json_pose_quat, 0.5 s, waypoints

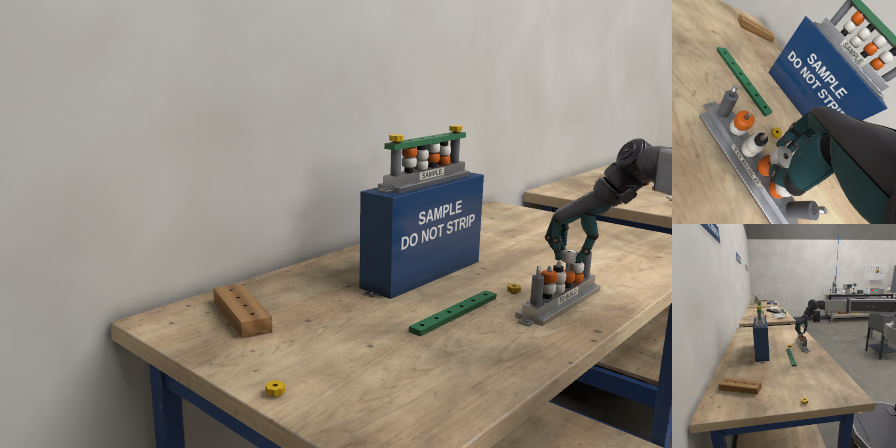R 689 -204 104, 0 0 -100, 86 51 0, 25, tips 15 28 122, 22 67 123, 3 68 123, -13 62 120, -28 63 108. Base. Camera -78 921 526, 79 -55 -27, -58 -82 0
{"arm": {"position": [0.689, -0.204, 0.104], "rotation": [0.002, 0.494, 0.869, 0.001], "gripper": 0.025, "thumb": [0.015, 0.028, 0.122], "index": [0.022, 0.067, 0.123], "middle": [0.003, 0.068, 0.123], "ring": [-0.013, 0.062, 0.120], "little": [-0.028, 0.063, 0.108]}, "base": [0.000, 0.000, 0.000]}

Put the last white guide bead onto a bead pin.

{"arm": {"position": [0.688, -0.204, 0.081], "gripper": 0.026, "thumb": [0.015, 0.026, 0.122], "index": [0.022, 0.068, 0.123], "middle": [0.004, 0.069, 0.123], "little": [-0.028, 0.064, 0.108]}}
